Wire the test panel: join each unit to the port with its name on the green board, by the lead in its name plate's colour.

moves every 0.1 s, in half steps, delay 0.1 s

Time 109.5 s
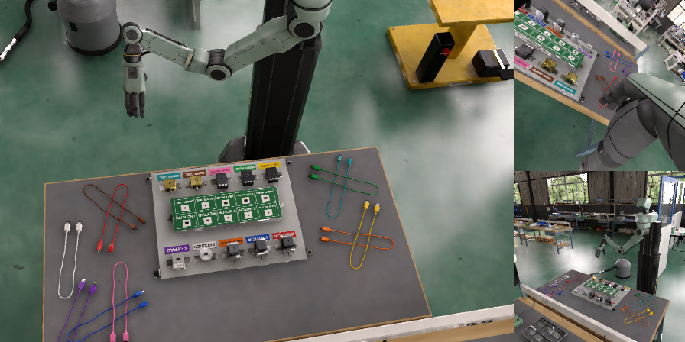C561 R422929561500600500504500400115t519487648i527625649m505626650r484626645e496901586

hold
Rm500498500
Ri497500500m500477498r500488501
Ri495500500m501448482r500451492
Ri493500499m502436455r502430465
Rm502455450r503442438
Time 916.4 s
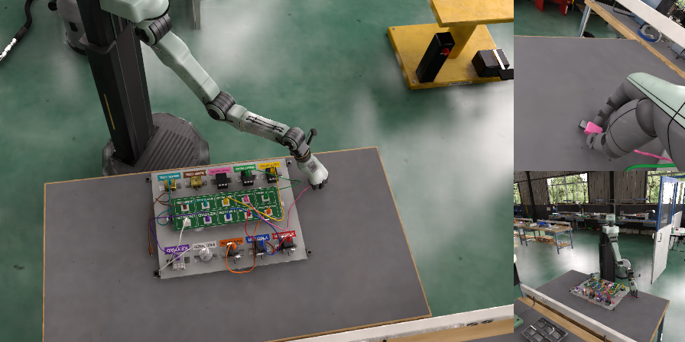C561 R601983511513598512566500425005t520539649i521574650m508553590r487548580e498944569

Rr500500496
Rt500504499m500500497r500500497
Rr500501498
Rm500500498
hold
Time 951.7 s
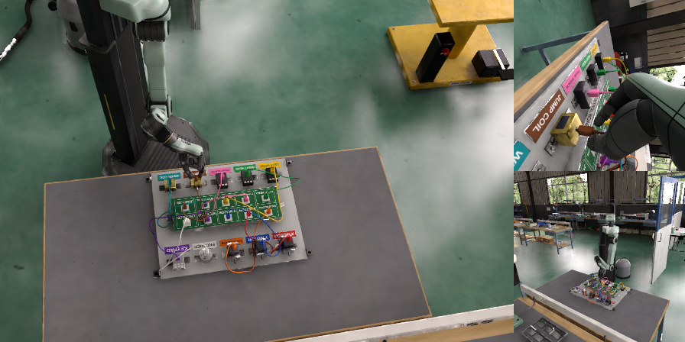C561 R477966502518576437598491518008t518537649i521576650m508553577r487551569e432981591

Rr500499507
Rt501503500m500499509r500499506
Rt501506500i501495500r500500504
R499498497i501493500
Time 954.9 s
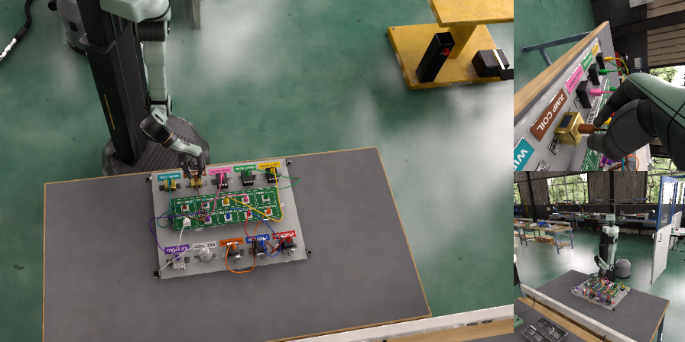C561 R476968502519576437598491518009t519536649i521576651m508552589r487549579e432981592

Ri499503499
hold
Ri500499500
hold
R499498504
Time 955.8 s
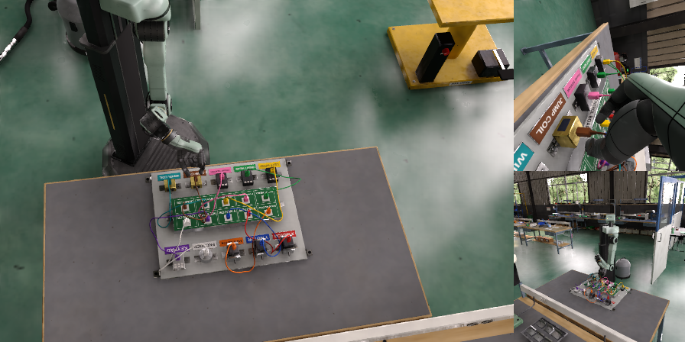C561 R475965505518575437598491518016t519531649i520581650m508552590r487549579e432981593

R500434507499512494500
R508416484497520493500
R513404461495526490500
R519398448494528487500
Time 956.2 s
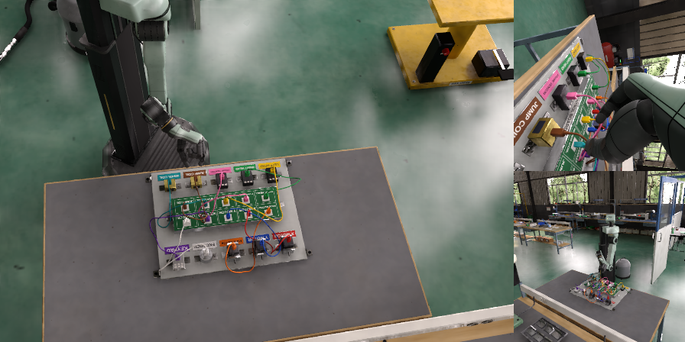C561 R476948505514573434599487507016t519531649i520581650m508552590r487549579e433979585

R523396443494528487500
R527406436496526488500
R534420426499526490500
R541452419504528493500
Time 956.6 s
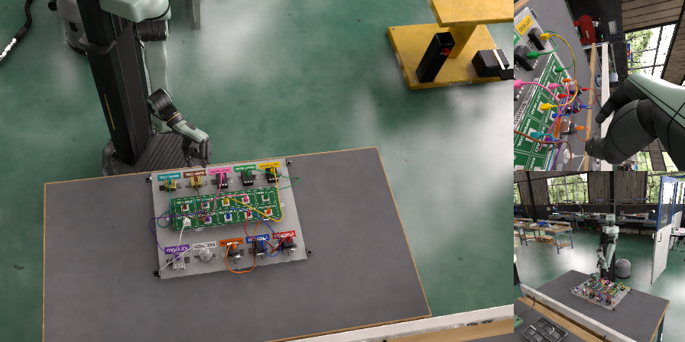C561 R481926491506571430597478486016t519531649i520581650m508552590r487549579e439971564

R546494418509528497500
R545536424513526499500
R539568437516524501500
R529576455515520503500
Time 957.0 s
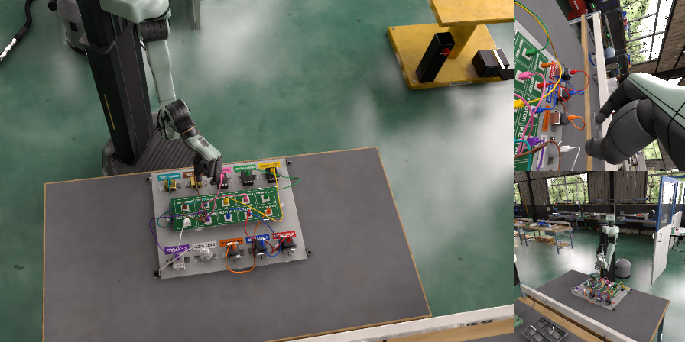C561 R489926475495576436592478467016t519531649i520581650m508552590r487549579e450963554

R519562474511514502500
R509538489506508502500
R502518497
hold
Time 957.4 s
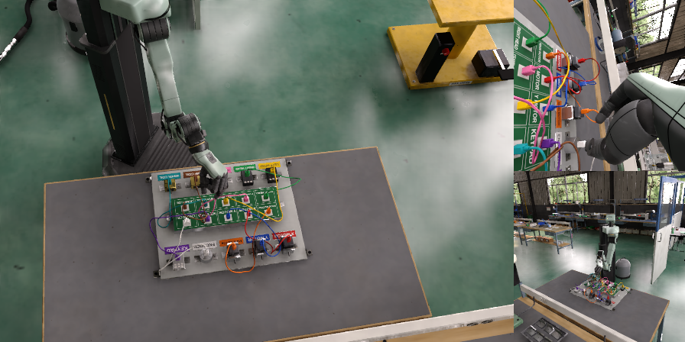C561 R493939468487582444587483454016t519531649i520581650m508552590r487549579e453964557

hold
hold
R484488499498494499500t500496500i499504500
R464476496497486498500t500493500i499507500
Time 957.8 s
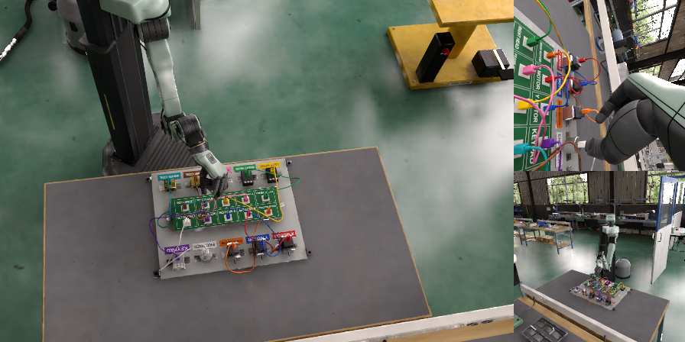C561 R493939468488582444588483455016t519531649i520581650m508552590r487549579e453964557

R438464488496476495500t500490500i499510500
R418456483495468492500t501489500i500511500
R407462482495466492500t500492500
R402470482495466492500
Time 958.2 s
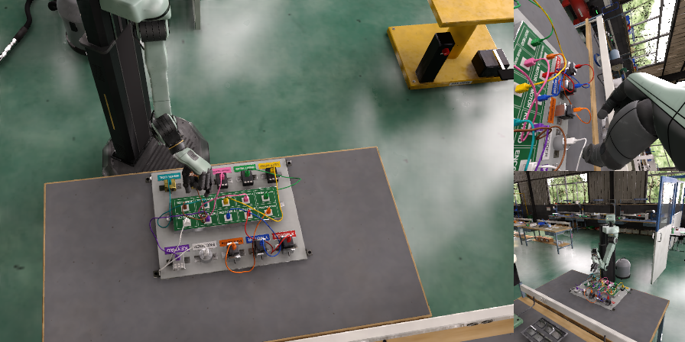C561 R479930466502580440594477474034t519519649i520593650m508552590r487549579e443962551

R399482480495464492500
R389496476495462492500
R383512474495462492500
R387526476494462491500
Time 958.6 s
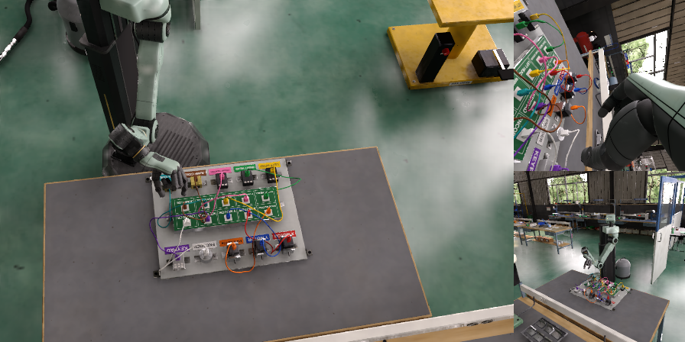C561 R460927462521577440596472498038t519517649i520595650m508552590r487549579e423957544

R402532479494466491500
R429530485497474493500
R456520491499484497500
R482510495500492500500
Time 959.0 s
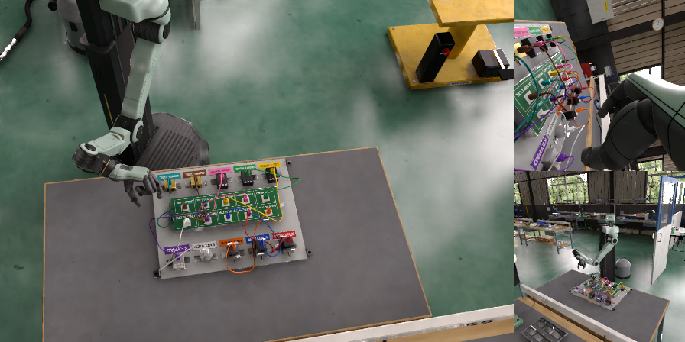C561 R438934457543572445590466525038t519517649i520595650m508552590r487549579e408952542

hold
hold
R502500501
hold
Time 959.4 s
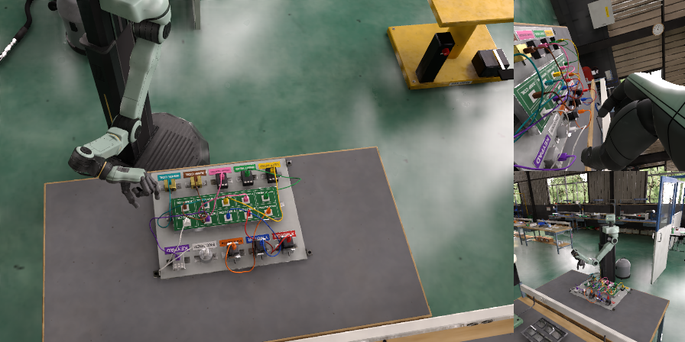C561 R437934457544572446590466528038t519517649i520595650m508552590r487549579e407950541

hold
hold
hold
hold
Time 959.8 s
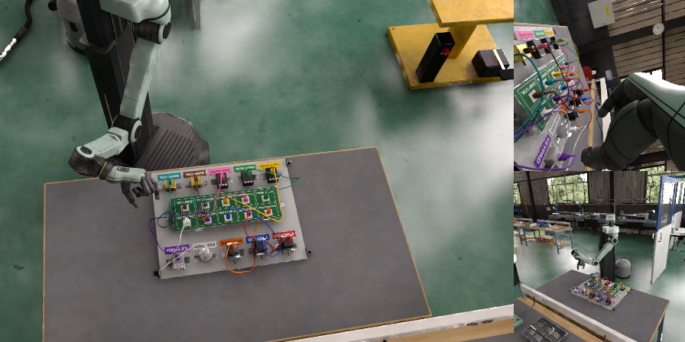C561 R437935457544572446590466527038t519517649i520595650m508552590r487549579e407951541

hold
hold
hold
hold
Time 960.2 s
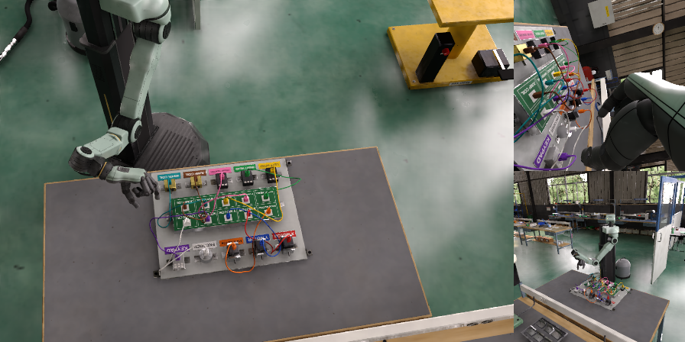C561 R437935457543572446590466527038t519517649i520595650m508552590r487549579e407951541

done
